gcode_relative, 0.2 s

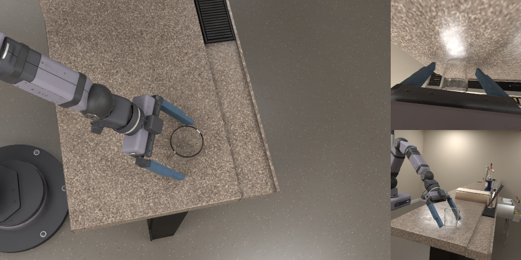R 617 -211 1098, 65 -25 -71, 35 94 0, 128. Camera 460 -510 2146, 18 30 -94, 97 -21 12

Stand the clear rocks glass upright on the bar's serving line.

G91 G1 X0.0 Y0.0 Z0.0 A0.0 B0.0 C0.0 S90.4
